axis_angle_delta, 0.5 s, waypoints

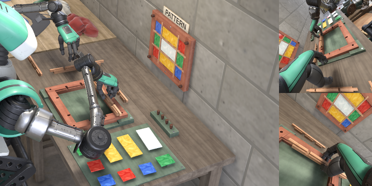R 515 -53 66, 1 1 -100, 100 -2 1, 11, tips 16 33 124, 24 59 125, 7 59 125, -11 43 56, -22 42 51. L 454 242 116, -1 0 -100, -27 96 0, 49, tips 15 -15 125, 24 -78 125, 7 -79 125, -10 -40 66, -21 -39 59. Base. Camera -173 -1449 1159, 43 71 -57, 88 -48 7

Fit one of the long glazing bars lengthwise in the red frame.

right position: -4.3 5.0 -1.4; rotation: 0.07 0.46 0.88 1.0; gripper: 0.0; thumb: 0.2 1.6 -0.6; index: -0.2 -0.8 -0.3; middle: -0.1 -0.8 -0.3; ring: 0.0 0.0 0.0; little: 0.1 -0.1 0.1
left gripper: 4.9; thumb: 0.0 0.0 0.0; index: 0.0 0.1 0.0; middle: 0.0 0.0 0.0; ring: 0.0 0.0 0.0; little: 0.0 0.0 -0.1
